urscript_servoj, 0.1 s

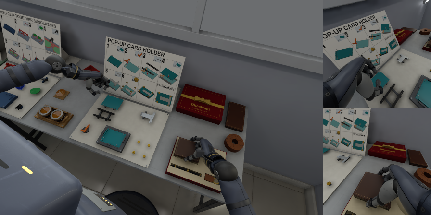R joints 11 57 -27 121 58 -47 45, 459 -176 54, -6 56 -83, 99 11 0, 58, tips 15 -3 125, 15 94 126, 6 45 63, -10 42 56, -22 42 51. L joints 65 79 -73 105 106 -45 4, 500 301 140, -14 -41 -90, -94 34 0, 9, tips 17 -30 107, 17 -64 108, 7 -43 74, -10 -40 66, -22 -39 59. Torso joints 689. Base. Camera 134 -165 785, 53 22 -82, 44 -90 4
servoj([0.1850, 0.9931, -0.4710, 2.1137, 1.0091, -0.8240, 0.7818]) # right
rq_move(102) # right
set_thumb([0.015, -0.003, 0.125]) # right
set_index([0.015, 0.094, 0.126]) # right
set_middle([0.006, 0.045, 0.063]) # right
set_ring([-0.010, 0.042, 0.056]) # right
set_little([-0.022, 0.042, 0.051]) # right
servoj([1.1398, 1.3739, -1.2660, 1.8339, 1.8583, -0.7924, 0.0779]) # left
rq_move(230) # left
set_thumb([0.017, -0.030, 0.107]) # left
set_index([0.017, -0.064, 0.108]) # left
set_middle([0.007, -0.043, 0.074]) # left
set_ring([-0.010, -0.040, 0.066]) # left
set_little([-0.022, -0.039, 0.059]) # left
set_torso([0.689])
set_base([0.000, 0.000, 0.0000])

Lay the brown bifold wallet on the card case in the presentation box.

servoj([0.1768, 0.9878, -0.4743, 2.1182, 0.9822, -0.8211, 0.7873]) # right
rq_move(142) # right
set_thumb([0.016, 0.014, 0.126]) # right
set_index([0.016, 0.077, 0.127]) # right
set_little([-0.022, 0.042, 0.050]) # right
servoj([1.1398, 1.3747, -1.2660, 1.8348, 1.8584, -0.7921, 0.0781]) # left
rq_move(231) # left
set_thumb([0.018, -0.030, 0.107]) # left
set_middle([0.007, -0.044, 0.074]) # left
set_ring([-0.010, -0.040, 0.065]) # left
set_little([-0.021, -0.039, 0.059]) # left
set_base([0.000, 0.000, 0.0001])
